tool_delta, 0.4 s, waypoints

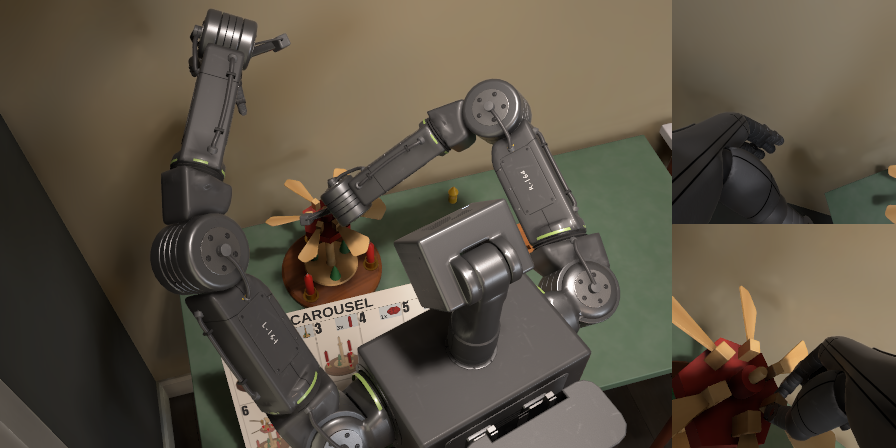R -63 1222 932, 6 99 8, -14 -8 99, 0, tips 14 31 104, 13 49 105, 6 37 53, -8 36 47, -18 35 43. L -221 852 896, 0 100 0, 48 0 -88, 81, tips 13 10 103, 18 -89 104, 3 -90 105, -11 -90 102, -24 -88 86. Base. Camera 1439, -5 80 59, 100 6 0

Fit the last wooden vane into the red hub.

R500509501498502469499t501518493i503482492m500500500r500500500l500500500 L501500500 B500500500
